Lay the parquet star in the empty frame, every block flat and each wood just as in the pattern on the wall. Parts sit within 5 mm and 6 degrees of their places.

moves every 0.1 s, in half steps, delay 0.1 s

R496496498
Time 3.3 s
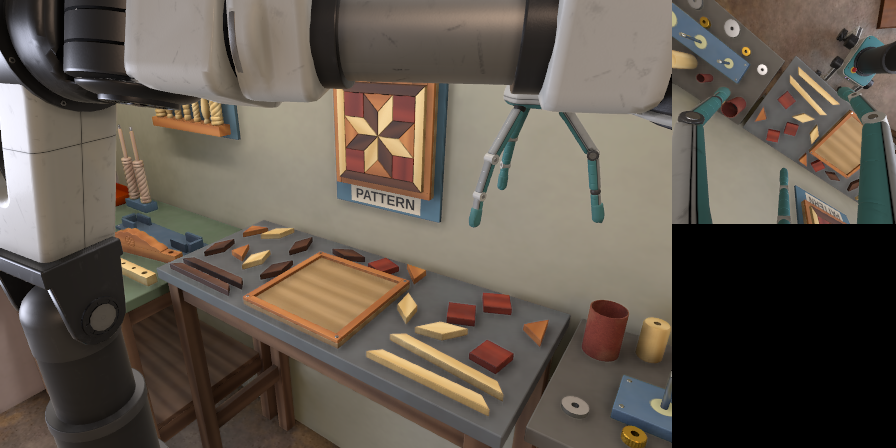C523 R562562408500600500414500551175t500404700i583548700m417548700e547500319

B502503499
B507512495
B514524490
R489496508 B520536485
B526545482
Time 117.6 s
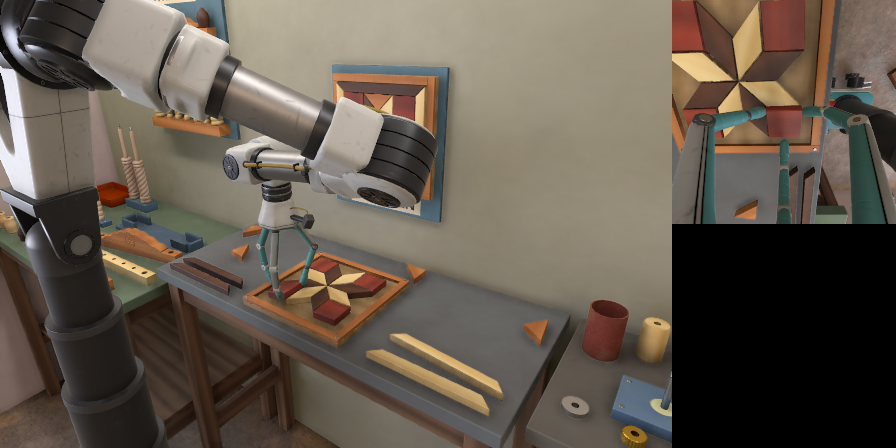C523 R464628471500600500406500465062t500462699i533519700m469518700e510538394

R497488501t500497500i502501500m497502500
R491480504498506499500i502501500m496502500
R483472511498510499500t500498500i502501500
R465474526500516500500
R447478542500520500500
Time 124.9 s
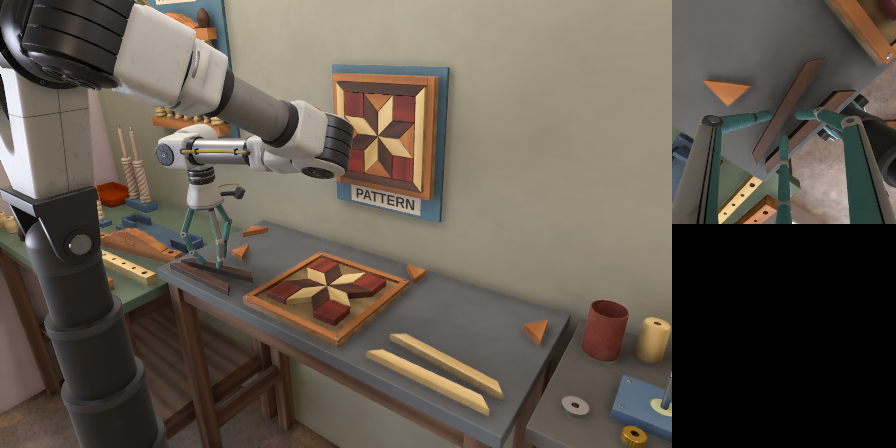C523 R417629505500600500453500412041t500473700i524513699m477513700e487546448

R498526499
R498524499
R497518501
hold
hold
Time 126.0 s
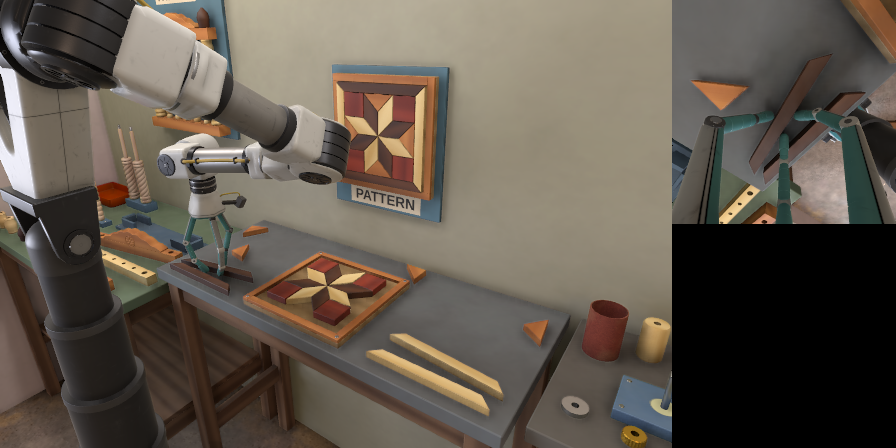C523 R417634505500600500453500412033t500476700i520511699m480511700e486548447

Rt500505500i497498500m504498500
Rt500504499i497498499m504498499
R498498499t500505498i493495498m506496498
R498494499
R499486497t500507498i494494498m505495498
R504468493500502500500t500508498i497495499m503495499
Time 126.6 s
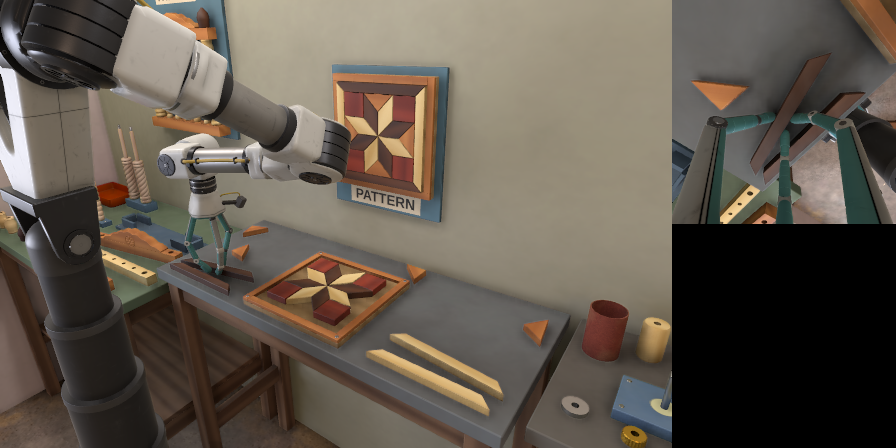C523 R418634505500600500453500412023t500479699i514509699m486510699e486548447

R510454485500504500500t500507499m502495499
R530444466500506500500
R550444445500508500500
R572454423500508500500
R586468406500508500500t500507498i499494499m501495499
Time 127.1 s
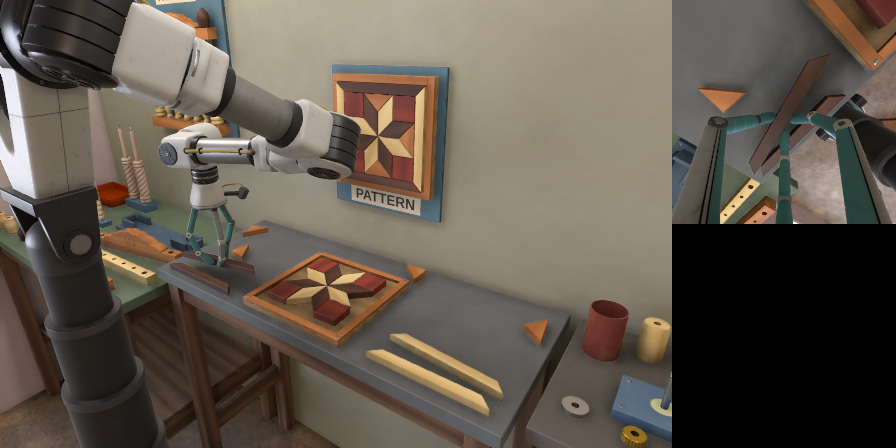C523 R421627501500600500451500413022t500479700i513509699m487509699e492545443

R597482394500508500500
R602492389500508500500
R603496387498510499500
R603498387498510499500
R603498387498510499500t500508498m500495499e550448345
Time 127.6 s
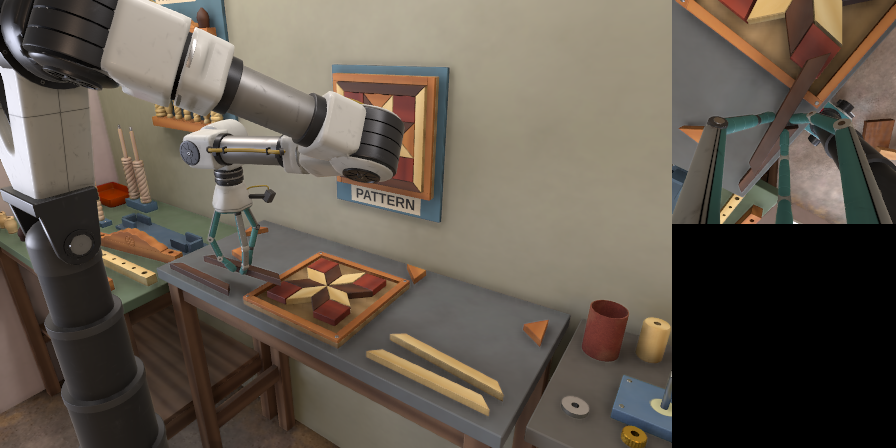C523 R440623482499600501446500416023t500478700i513508699m487509699e506539419

R603498387498508499500
R599502390498508499500
R592506398498508499500
R578510412499508497500
R560514432499508497500
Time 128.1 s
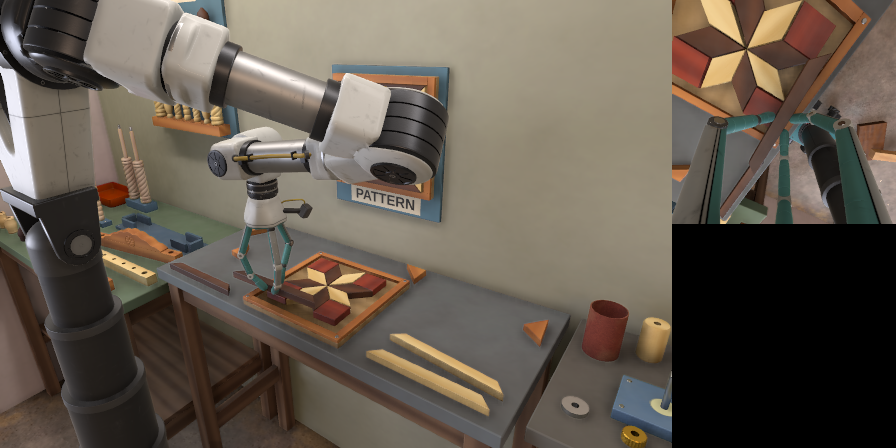C523 R460624460499600500441500419023t500478700i513508699m486509699e514530390

R538512455
R520508477500506500500
hold
R502500496
hold
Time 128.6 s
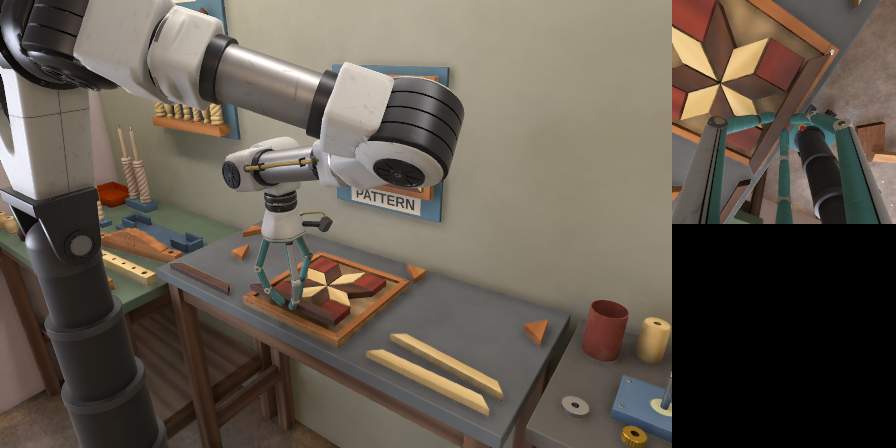C523 R468626451500600500437500422023t500478700i513508699m486509699e513526378

hold
hold
R497502501
R496508498
R496512500500502500500
R497512501
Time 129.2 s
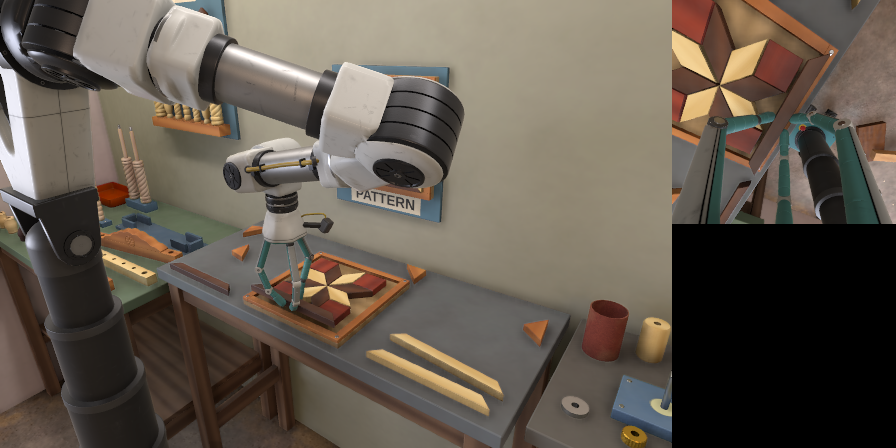C523 R468626451500600500437500422023t500478700i513508699m486509699e513526377

R501508503
R503504504
R502502505
R502500505
R500502504
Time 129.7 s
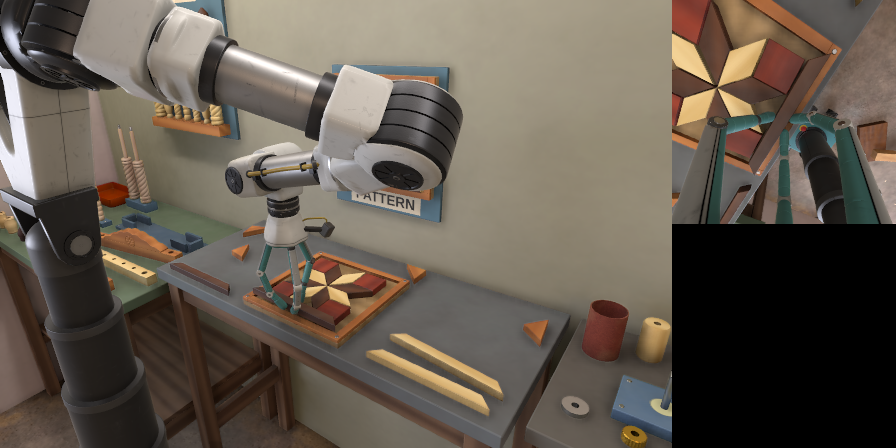C523 R469628452500600500436500423023t500478700i513508699m486509699e513527378

R499502502
R497504501
R496506498
hold
hold
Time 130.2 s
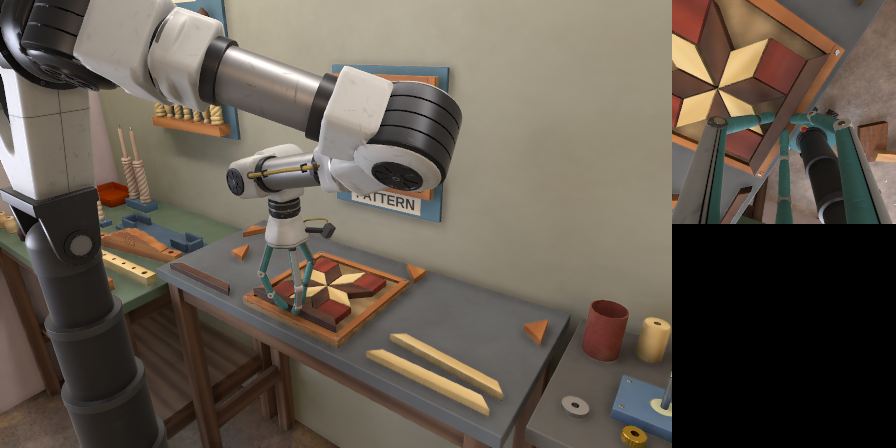C523 R469629452500600500436500423023t500478700i513508699m486509699e513527378

hold
R497498501
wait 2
R496498500t500504499i500497500m500498500
R496500498t500499500i499500500m500499500
Ri501500500m499500500
Rt500499500i502501500m498501500
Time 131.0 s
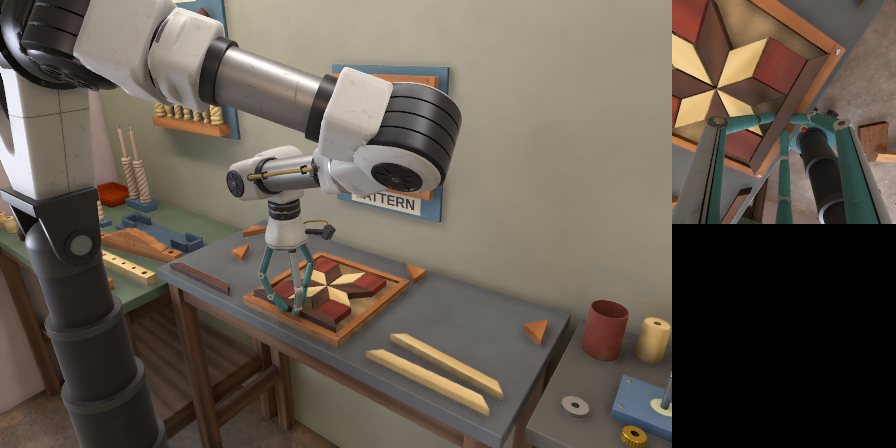C523 R469630452500600500436500423024t500478700i513509699m486509699e513528378

R496494500t500498500i503501500m497501500
R496486500t500497500i503501500m497501500
R490474506t500494499i508504500m493504500
R482464513t500497499
R460462528m495503500
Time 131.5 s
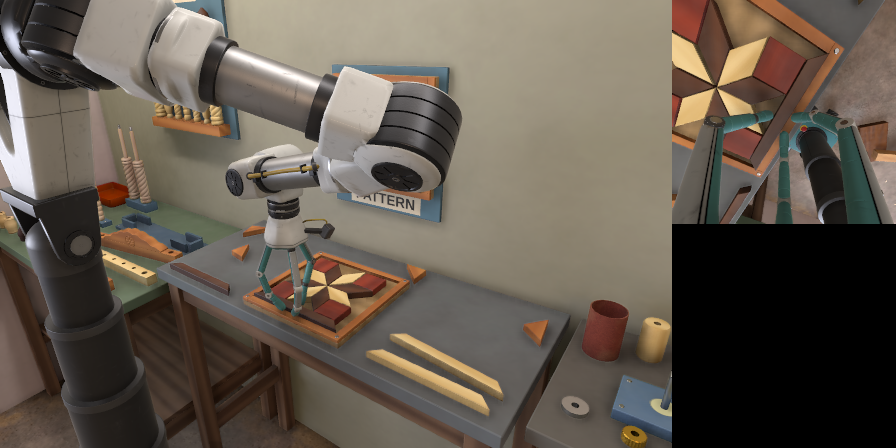C523 R469629452500600500436500423033t500473700i518511699m482511699e513527378

R435468544t500501500i502501500
R409478562
R392488577t500501500e489548624
R380492587
R375496591
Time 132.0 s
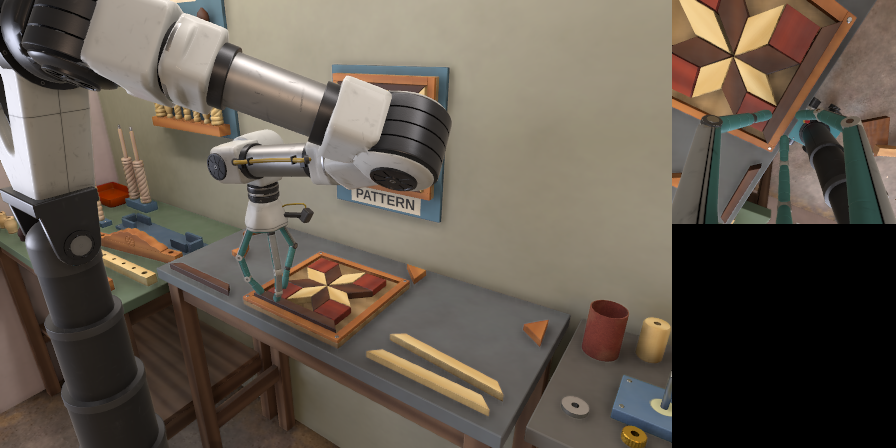C523 R457624460500600500436500423041t500472699i523514699m477514699e513532392

R370496591
R370498588
R371500589
R371504589
R374510588
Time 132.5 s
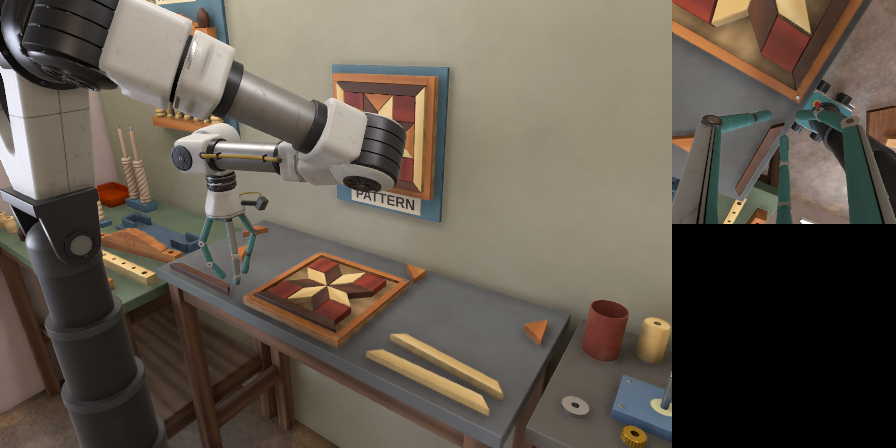C523 R433624478500600500436500423041t500472699i523514699m477514699e504543422

R381516583
R398522570
R421524553
R448520533
R472512519
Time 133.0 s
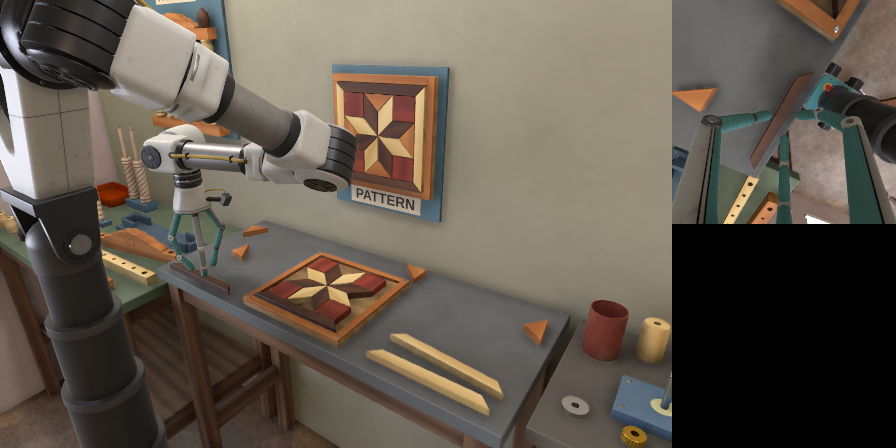C523 R412627493500600499436499423041t500472699i523514699m477514699e488550443

R486506508
hold
hold
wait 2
R498508499
R498516499500498500500
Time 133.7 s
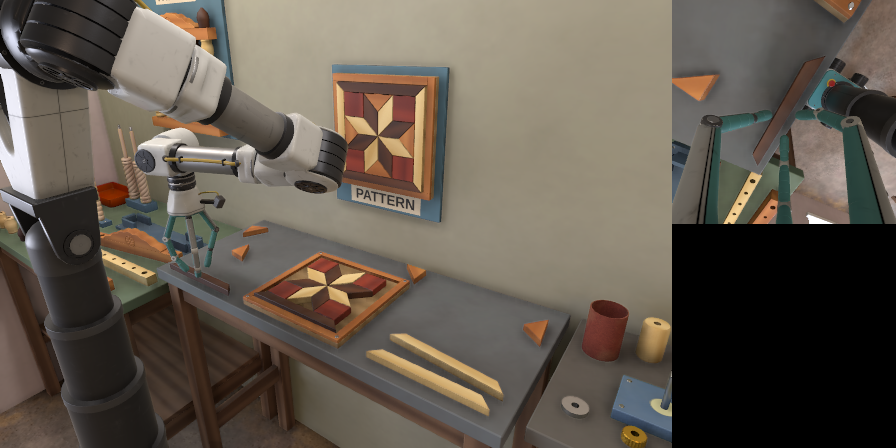C523 R409629496500600500436500423041t500472699i523514699m477514699e485552446

R498524499
R498526499
R498522499
R498516499
R497510501
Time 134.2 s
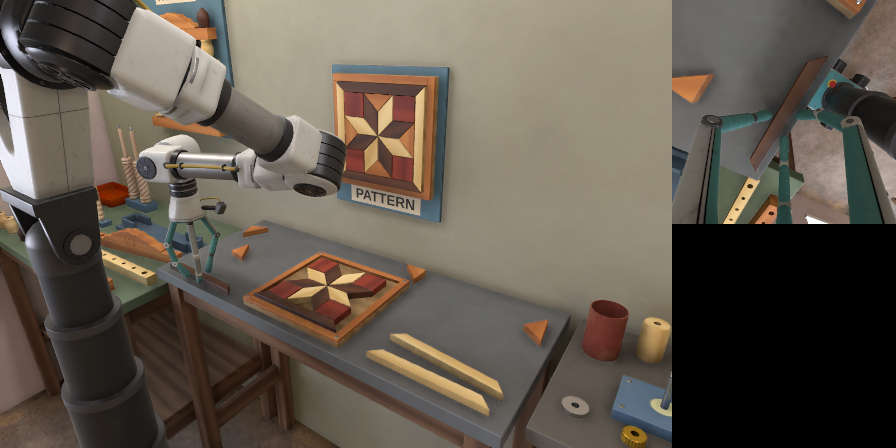C523 R409633496500600500437500422041t500472699i523514699m477514699e484553445

hold
hold
hold
hold
Rt500505500i496497500m504497500
Rt500510500i492495500m508495500
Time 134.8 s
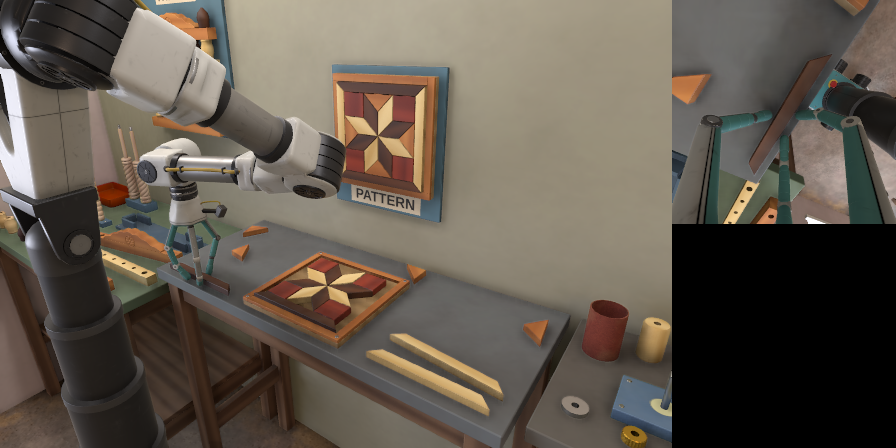C523 R409634496500600500437500422041t500473699i523514699m477514699e484554444

Rt500503499i496497499m504497499
Rt500501500i499500500m500500501
Rt500499500
Rt500505499i495497499m504497499
Rt500506498i493495498m508495497
Rt500506499m507496498
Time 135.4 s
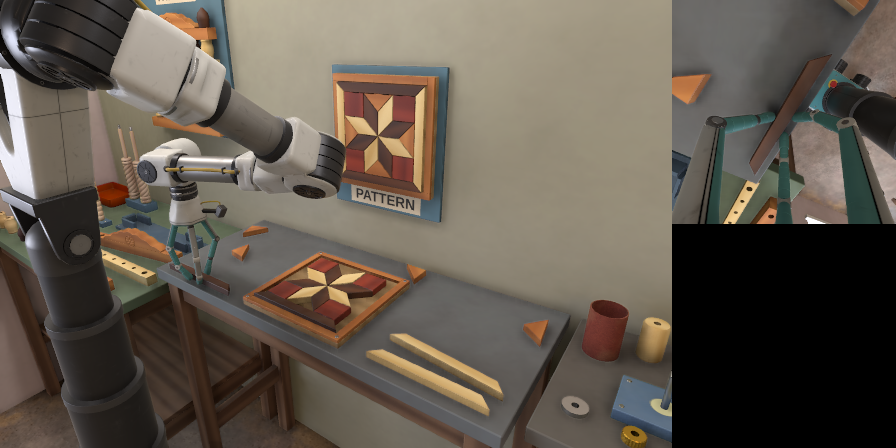C523 R409634496500600500437500422027t500479699i516510699m483510699e484554444

R496494498i497496499m503497499
R496490498t500506499m500497500
R498478499501506498500
R502462501500516500500i499496500m500496500
R511448501500528500500
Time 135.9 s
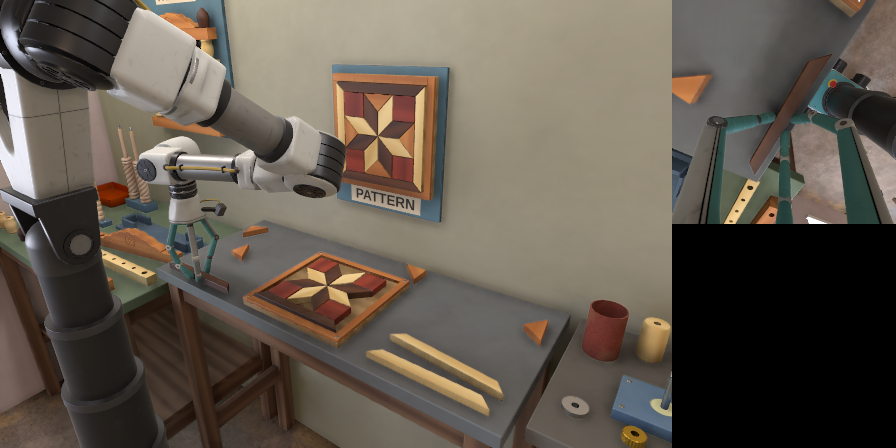C523 R409633496500600500436500423024t500479699i514510698m486510698e484553445

R522442501500538500500
R537448500500546500500
R548462499500550500500
R553478499500552500500
R557490499498554499500i500495499m499496500
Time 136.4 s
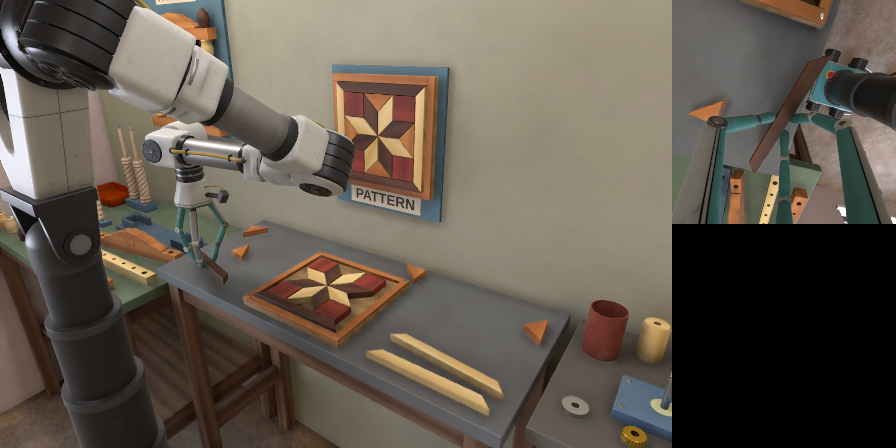C523 R415624496499600500418500443024t500479699i514510699m485510699e488552442

R557496499498554499500t500505499i497497499m503497499
R559496500499554497500
R559498500501554498500
R559498500501552498500
R560498499500552500500
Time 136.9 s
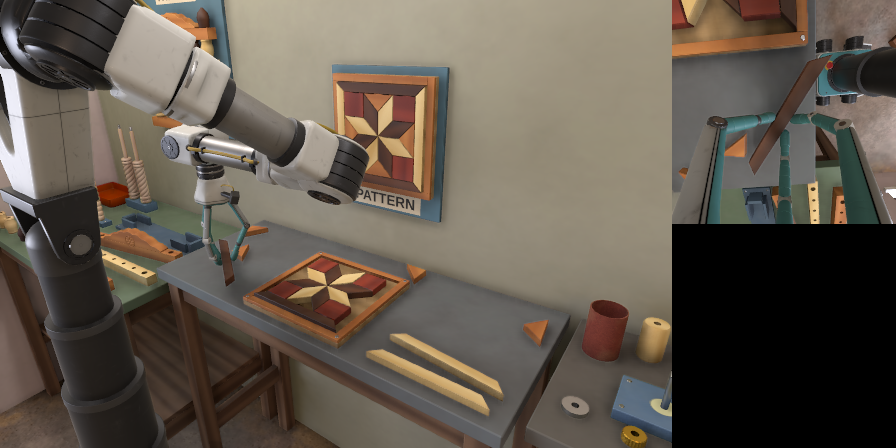C523 R427623496500600500403500476023t500479699i513510699m486510699e492553434

R559498500500552500500
R560498499500554500500
R557498499501554498500
R559498500499554497500i499496499m502496499
R559498500499554497500
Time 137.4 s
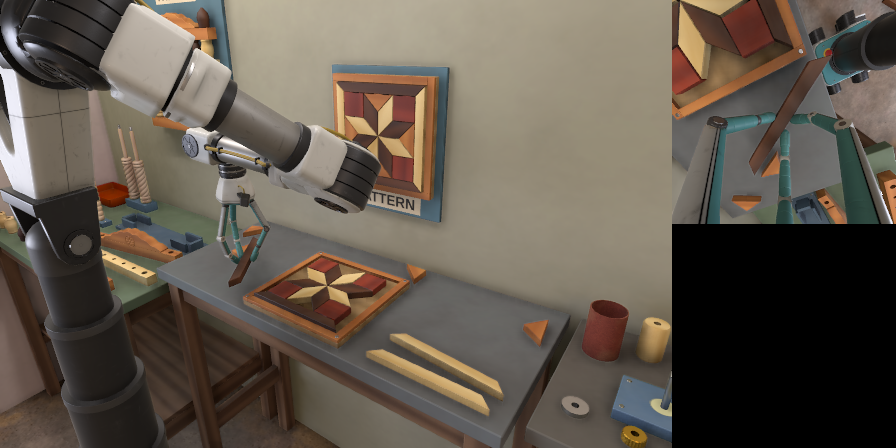C523 R438623496500600500401500511023t500479699i513510699m486510699e496553425

R559498500500552500500
R559498500500552500500
R560498499500552500500
R559498500500554500500
R557500499500554500500
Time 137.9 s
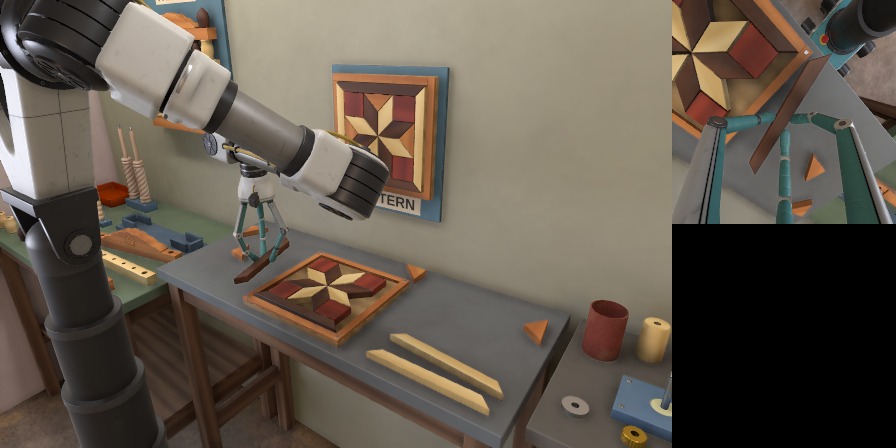C523 R450623496500600500411500545023t500479699i513509699m486510699e498553419

R559498500501554498500
R559498500501552498500
R560498499501552498500
R559498500500552500500
R557498499500554500500t500506498i499496499m501496499
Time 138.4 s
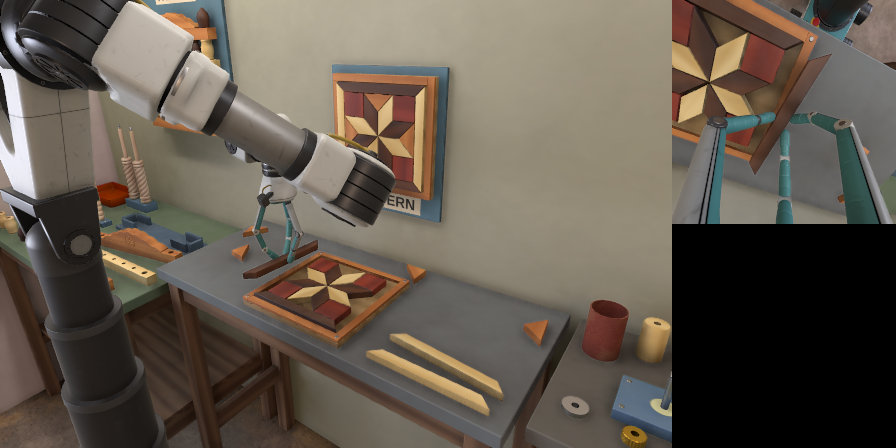C523 R462623496500600500432500573023t500479699i513509699m486510699e499553413

R559496500500554500500
R559498500498554499500
R559498500498552499500
R559498500499552497500
R560498499501554498500
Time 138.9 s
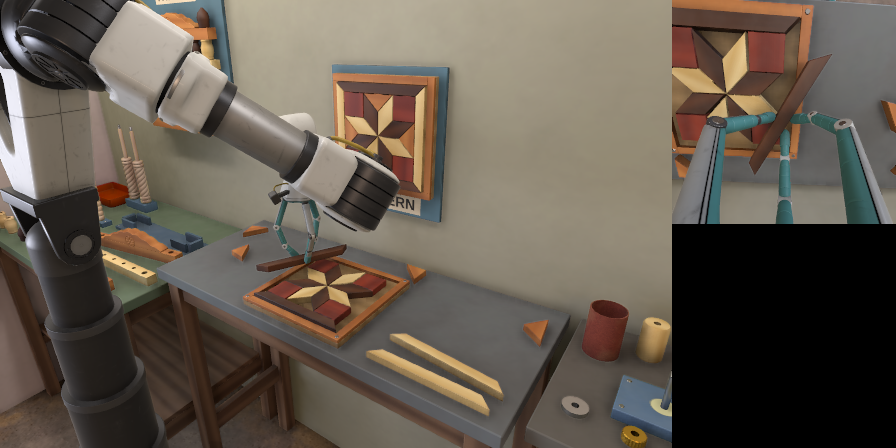C523 R474623496500600500462500593023t500479699i513509699m486509699e500553409

R558498498501554498500
R560496499500554500500
R557496499500552500500
R559498500500552500500
R557498499501552498500
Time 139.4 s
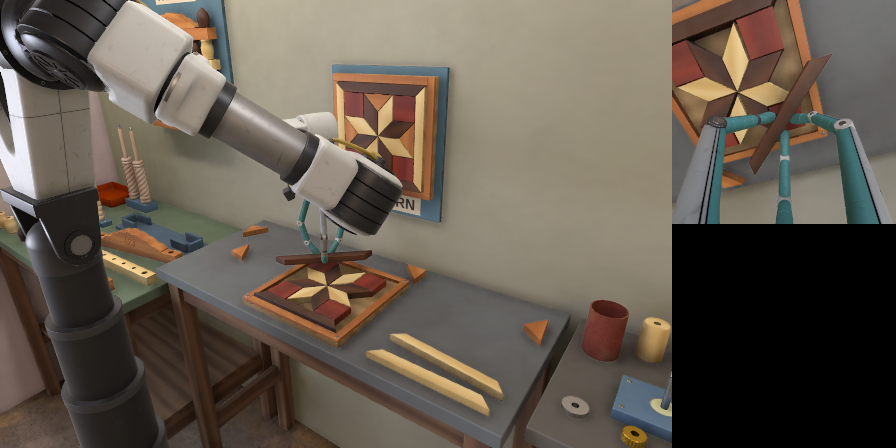C523 R486623496500600500497500600023t500479699i513509699m486509699e501553406

R559498500501554498500e505494491
R559496500501554498500
R559500500500554500500
R555502500500552500500
R548508499500552500500
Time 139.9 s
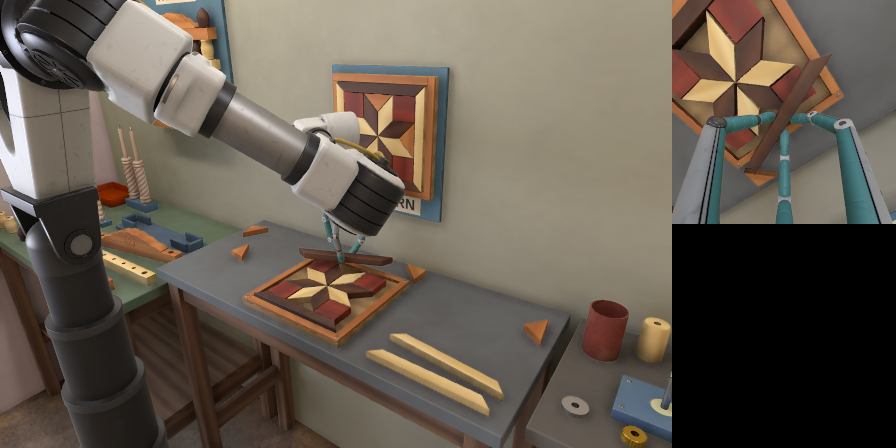C523 R498623496500600500532500595023t500479699i513509699m486509699e501553404

R538512501501552498500i500496499m500495499
R528512499501548498500
R514510499501538498500
R505506498500524500500
hold
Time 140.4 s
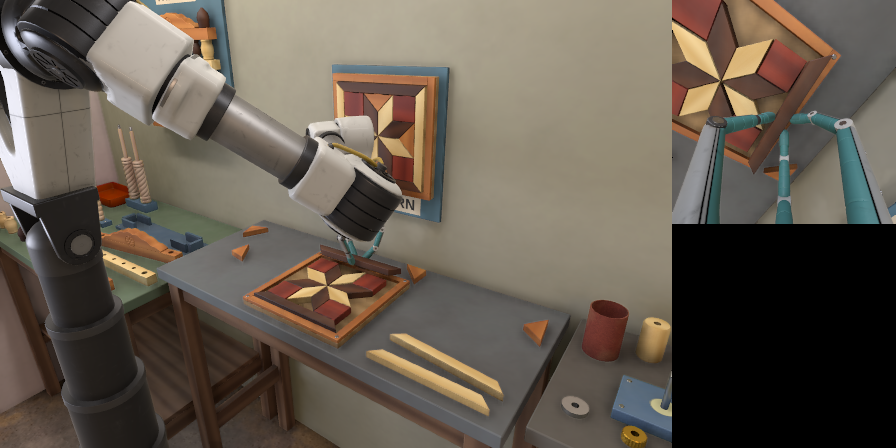C523 R505626496500600500560500580023t500479699i513509698m486509698e500555404

hold
hold
hold
R497502501
R500506500
R500510500500498500500
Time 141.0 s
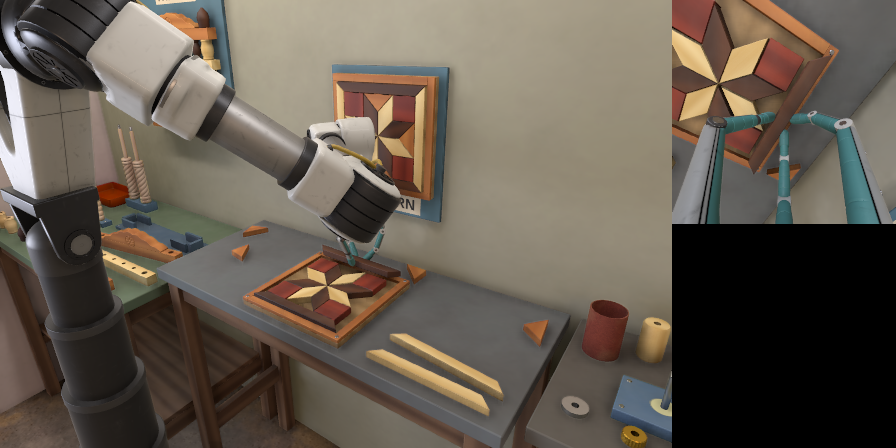C523 R505626496500600500563500578023t500479699i513509698m486509698e500555404

R498510499
R496508498
R495504497
R494502494
R492500493
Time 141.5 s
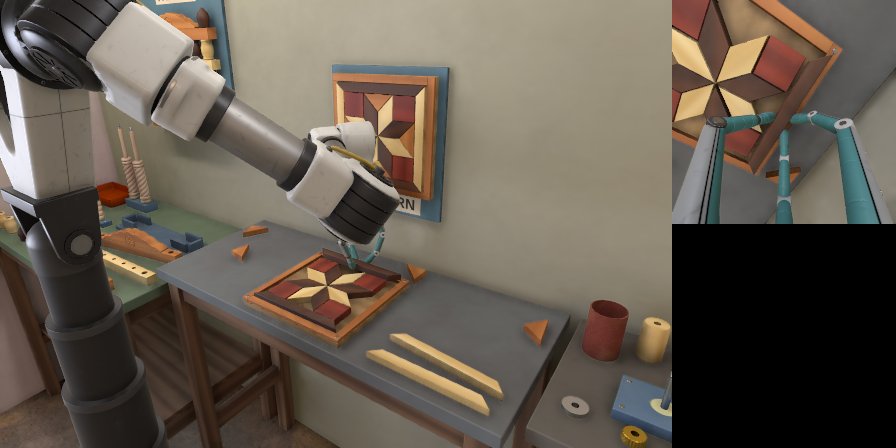C523 R505629496500600500562500579023t500479699i513509698m486509698e499556404

R492498493
R494498494
R495500497
R496502498
R496504498
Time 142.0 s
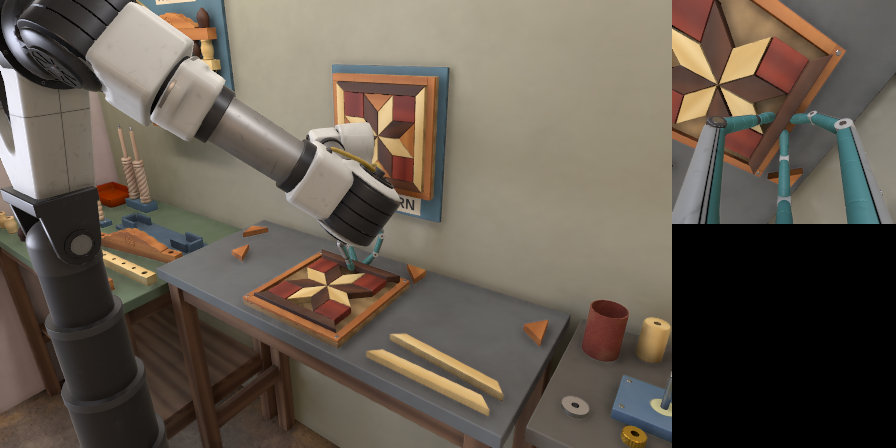C523 R504629495500600500562500579023t500479699i514509698m486509698e499556403

R496504498
hold
R497500501
hold
R497498501
hold
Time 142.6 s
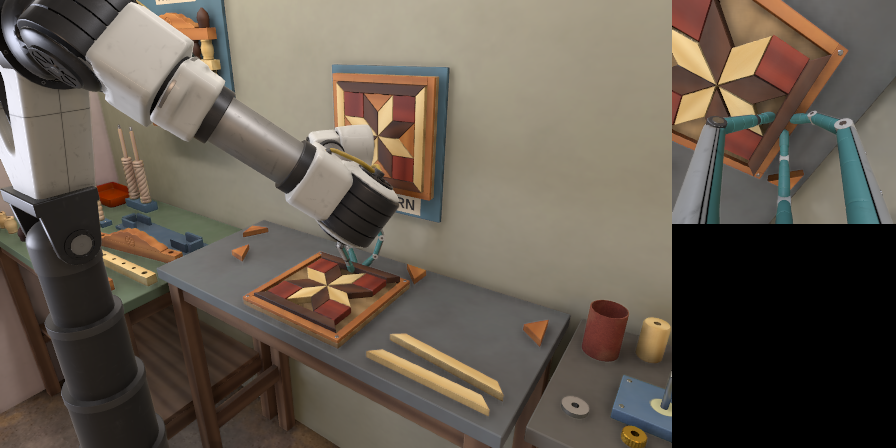C523 R504630495500600500562500579023t500479699i514509698m486509698e499556403

hold
R497500501t500503499i500498500m500498500
R499500502t500499500i499500500m500500501
Ri501501500m499500500
Rt500499500i502501500m498501500
R498494499t500498500i503501500m497501500
R498486499t500497500i503501500m497502500
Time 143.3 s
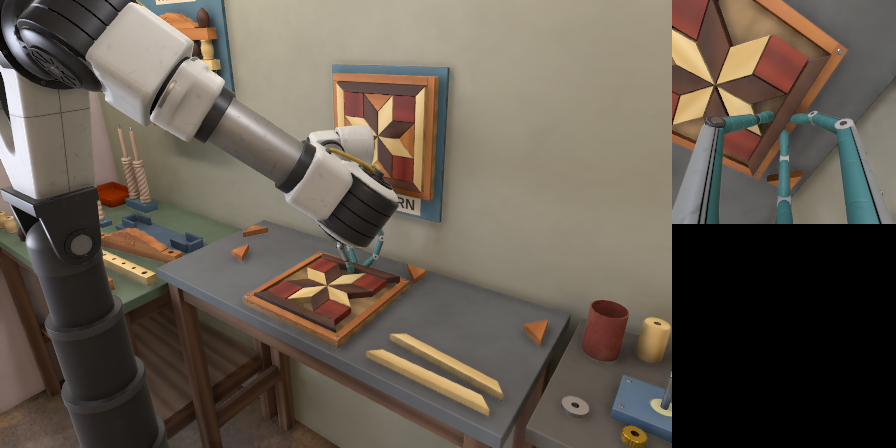C523 R505630495500600500562500579026t500477699i514510698m485509699e499556403

R500474491500494500500t500496500i506503500m493503500
R502464480500486500500t500498500i506503500m494503500
R509462455500476500500i506502501m495502501
R514466428500470500500
R522476398500464500500
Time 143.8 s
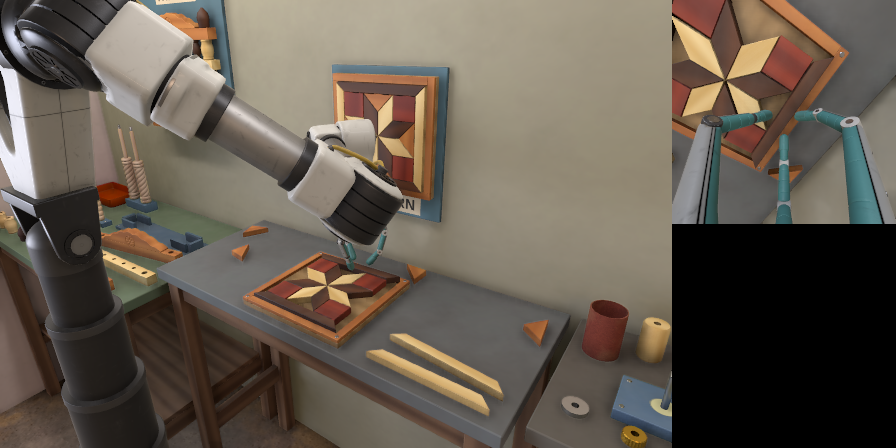C523 R505626493500600500557500582039t500473699i522513699m478513699e500554401

R528486378500462500500
R531492364498462499500e525438368
R532496358498462499500
R532496354498462499500
R532496354500462500500
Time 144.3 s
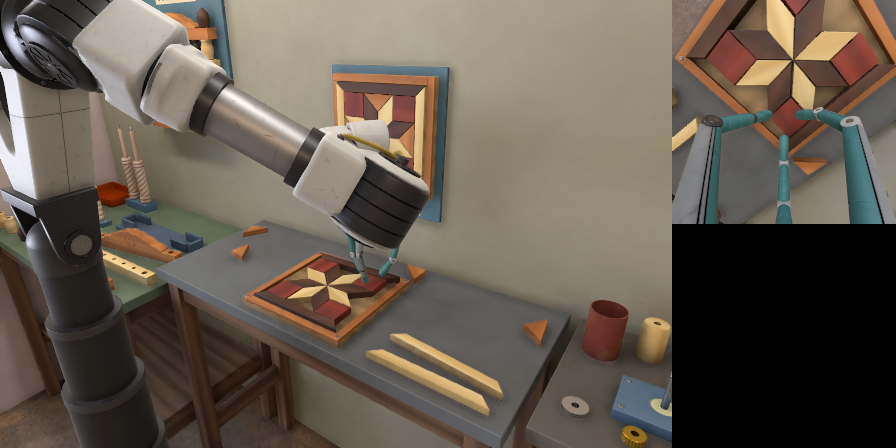C523 R511624470500600500536500593041t500473699i523513699m477513700e505545379

R532496354500462500500
R532496354500462500500
R531496355499462502500
R534496354499462502500
R534498354500462500500
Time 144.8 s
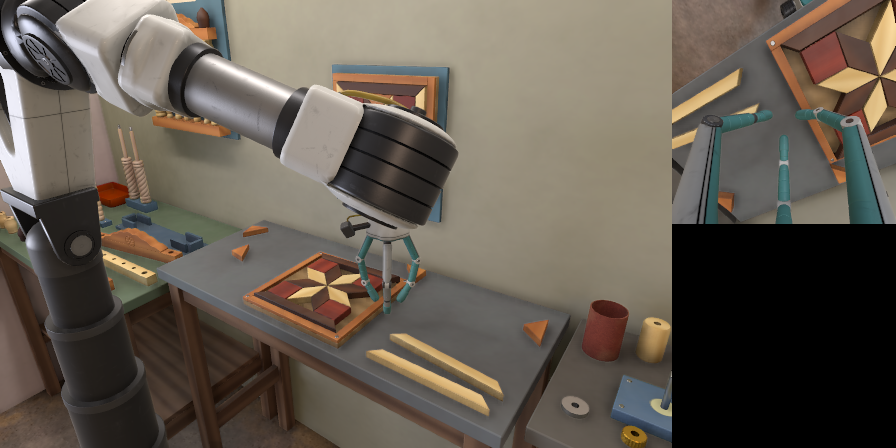C523 R517624442500600500511500599041t500473699i523513699m477513700e505526354

R534502354500462500500
R531510360498462499500
R529516368498462499500
R525522388498462499500
R520522413500464500500
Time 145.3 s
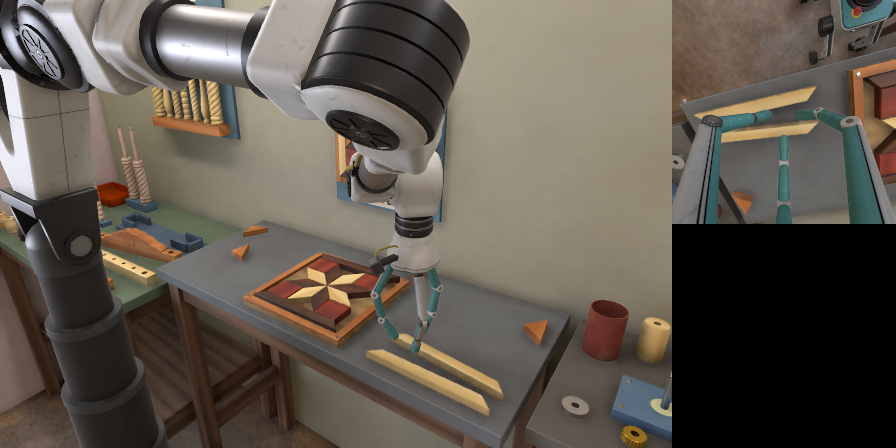C523 R524625414500600500486500599041t500473699i523513699m477513700e502503340

R511518442500470500500
R504512468500478500500
R500506487500486500500
R498500495
hold
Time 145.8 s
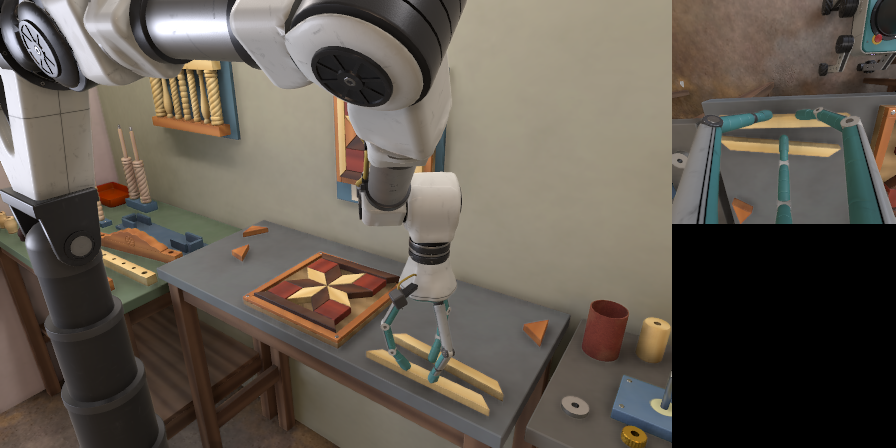C523 R527629403500600500467500594041t500473699i523513699m477513700e500497338

hold
hold
R497506501
R497514501
R497524501
R496526500
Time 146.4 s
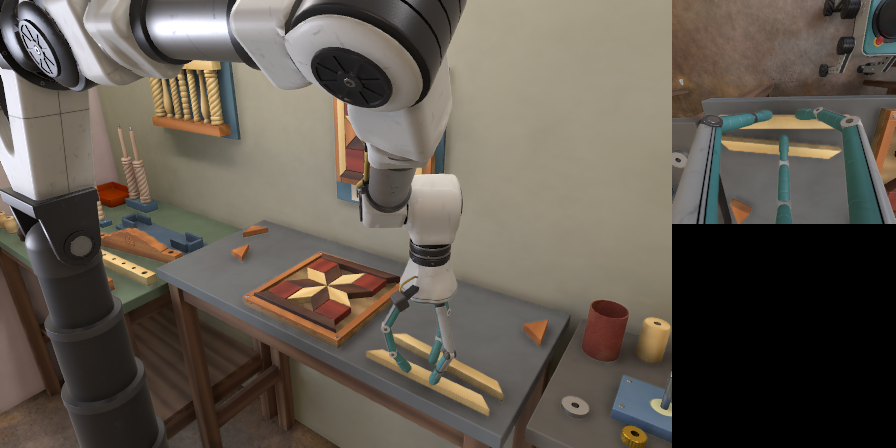C523 R527630403500600500466500594041t500473699i523513699m477513700e501497338

R496522500
R496516498
hold
hold
hold
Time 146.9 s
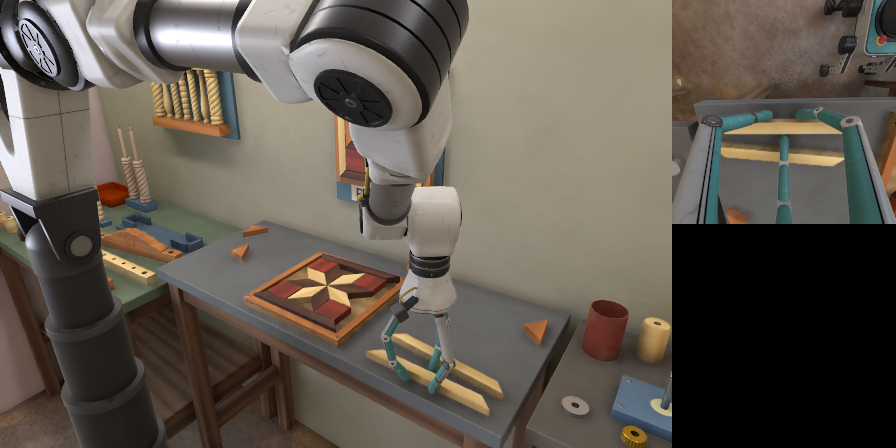C523 R527634402500600500466500594041t500473699i523513699m477513700e501501338

hold
R497498501t500502500i498499500m503499500
Rt500508500i496498500m505497500
Rt500505500
Rt500505500i496498500m505497500
Rt500504500i496498500m504497500
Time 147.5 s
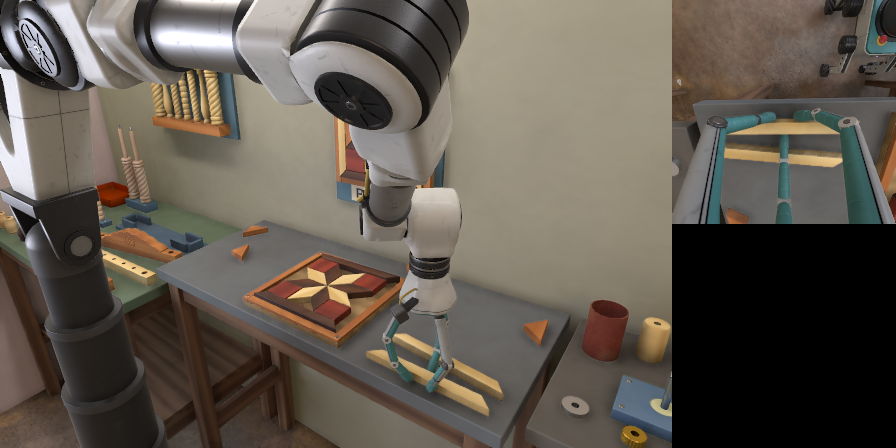C523 R527635403500600500466500594031t500479699i520512699m481511700e501501338

Rt500499500i496498500m501500500
Rt500502499i497498499m505497498
Rt500505498i494497498m509495497
hold
R496492500i494498498
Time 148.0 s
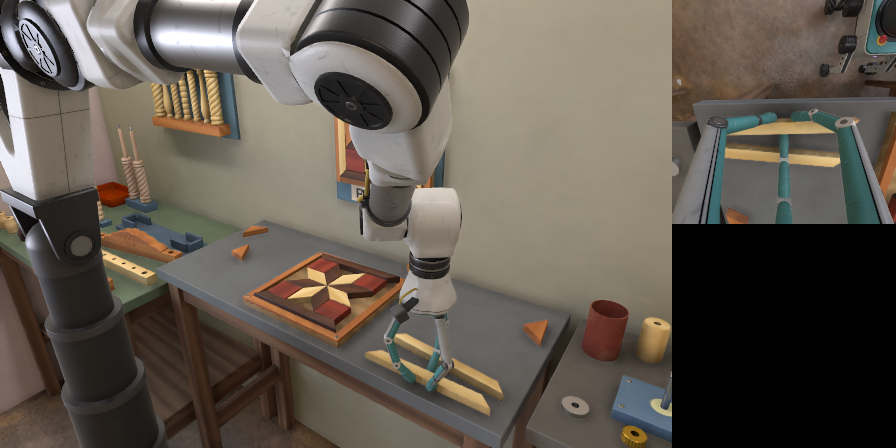C523 R527635403500600500466500594026t500481699i517508699m482511700e501501338

R496484500500498500500i495500499
R495468504500490500500
R494452511500480500500i495501499
R490444522500466500500
R485442535500456500500
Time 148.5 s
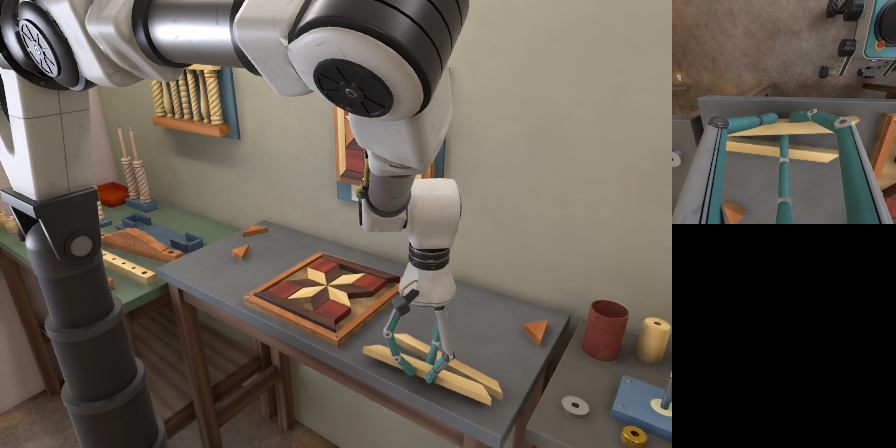C523 R527630403500600500460500592024t500482698i516508699m482511700e501498338

R479454550500450500500
R476468564500448500500
R473482570500448500500i495502499m508494497
R471492573500446500500
R471496573500446500500
